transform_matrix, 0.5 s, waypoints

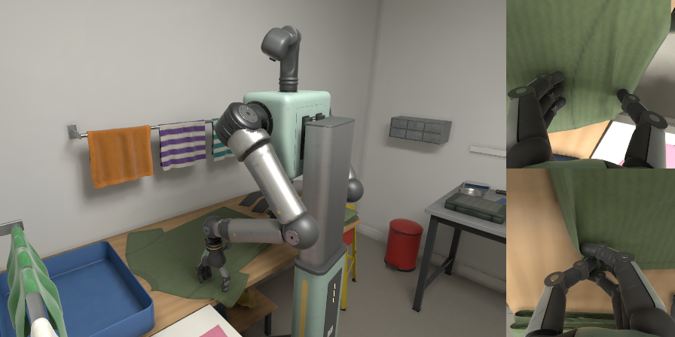R 232 -252 807, 2 0 -100, 100 0 2, 0, tips 0 0 141, 23 -3 142, 0 15 148, -23 -6 141. L 194 236 799, 3 0 -100, -100 0 -3, 82, tips 0 51 145, 23 -48 147, 0 -49 147, -23 -47 146. Base. Camera -517 906 1550, 59 -75 -30, -78 -62 1
right matrix: -0.002 1.000 0.022 0.232 1.000 0.002 -0.001 -0.252 -0.001 0.022 -1.000 0.807; gripper: 0.000; thumb: 0.000 0.000 0.141; index: 0.023 -0.003 0.142; middle: 0.000 0.015 0.148; ring: -0.023 -0.006 0.141
left matrix: -0.001 -0.999 0.032 0.194 -1.000 0.001 0.002 0.236 -0.002 -0.032 -0.999 0.799; gripper: 0.082; thumb: 0.000 0.051 0.145; index: 0.023 -0.048 0.147; middle: 0.000 -0.049 0.147; ring: -0.023 -0.047 0.146
base: 0.000 0.000 0.000

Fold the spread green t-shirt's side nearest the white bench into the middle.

right matrix: -0.002 1.000 0.021 0.232 1.000 0.002 -0.001 -0.252 -0.001 0.021 -1.000 0.807; thumb: 0.000 0.017 0.129; index: 0.023 -0.007 0.140; middle: 0.000 -0.007 0.140
left matrix: -0.001 -0.999 0.043 0.201 -1.000 0.001 0.001 0.236 -0.001 -0.043 -0.999 0.796; gripper: 0.016; thumb: 0.000 0.012 0.139; index: 0.023 -0.020 0.143; middle: 0.000 -0.022 0.144; ring: -0.023 -0.019 0.144
